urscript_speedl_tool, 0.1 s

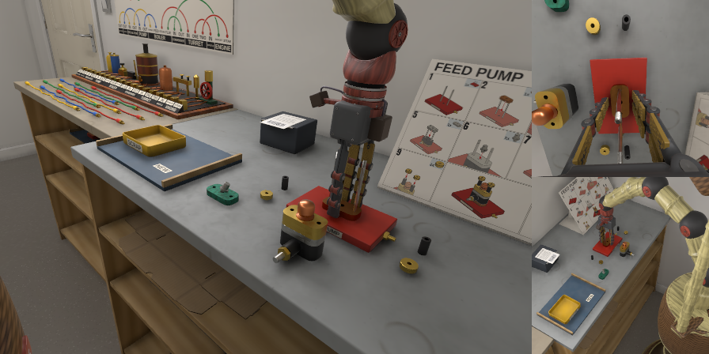R 156 292 508, 0 100 0, 66 0 75, 49. Camera 1194, 3 45 89, 100 -6 0

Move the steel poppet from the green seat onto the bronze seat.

speedl(in_tool([0.002, 0.000, -0.114, 0.00, 0.00, 0.00]), a=5)
rq_move(161)
